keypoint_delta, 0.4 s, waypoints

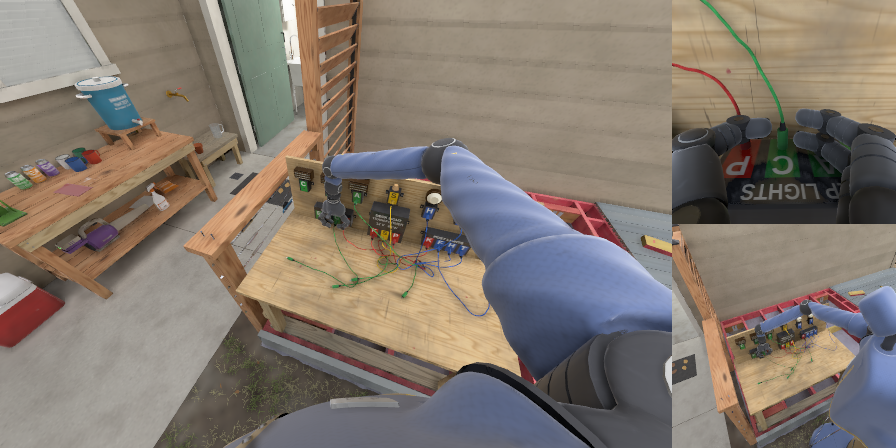R -10 843 798, 1 100 5, -92 -1 39, 26, tips 0 -26 158, 15 23 160, -15 23 160. Camera 911, 0 72 69, 100 0 0

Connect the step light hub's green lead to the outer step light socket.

R489481479496499505501500493t500502500i500500500m500500500
